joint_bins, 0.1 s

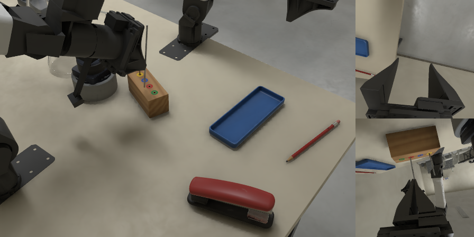R joints 73 -31 149 1 85 1, 139 11 115, 17 86 -48, -97 23 6, 2. L joints -16 6 97 77 92 -17, 304 390 128, 1 3 -100, 0 100 3, 75. Camera 556 -427 555, -43 58 -70, 81 59 0

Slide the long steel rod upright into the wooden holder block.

128 128 130 123 127 125 0 128 128 128 128 128 128 255
